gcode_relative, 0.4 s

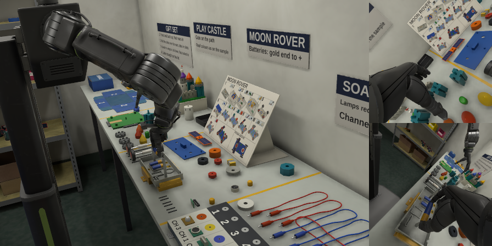R 302 -121 937, -9 -1 -100, 1 100 -1, 30, tips 12 9 105, 12 67 105, 5 38 53, -9 35 47, -18 35 43. L 410 357 962, 0 0 -100, -98 18 0, 81, tips 13 10 103, 18 -89 104, 3 -90 105, -11 -90 102, -24 -88 86. Base. Camera 10 -1221 1451, 33 88 -35, 92 -38 -9

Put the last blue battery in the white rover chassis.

T1 G91 G1 X4.0 Y17.5 Z-3.2 A-0.2 B0.8 C-16.3 S14.7
